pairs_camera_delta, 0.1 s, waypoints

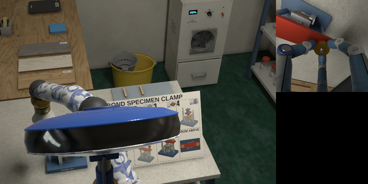R -370 183 1625, -4 76 65, -99 5 -13, 26, tips 0 -21 146, 19 9 146, -17 11 147. Base. Camera 1362, 2 -77 -64

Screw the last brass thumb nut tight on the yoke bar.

position x=+0 y=-1 z=+0 rotation rx=-1.2 ry=+23.3 rz=+19.6 grip=-15 thumb thumb_x=+0 thumb_y=+7 thumb_z=-3 index index_x=-12 index_y=-4 index_z=-5 middle middle_x=+9 middle_y=-7 middle_z=-5 | base forward=+0 left=+0 turn_left=+0.0
